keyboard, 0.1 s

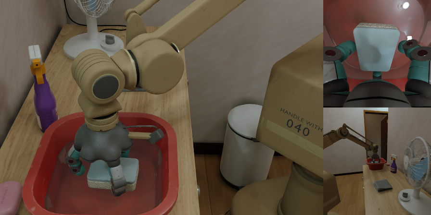R -96 541 511, 0 100 0, -53 0 -85, 87, tips 0 -54 120, 47 27 120, -46 27 120. Camera 624, 2 60 80, 100 -3 0

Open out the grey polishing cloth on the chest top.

> r19 w3 x1 middle 1 -1 0
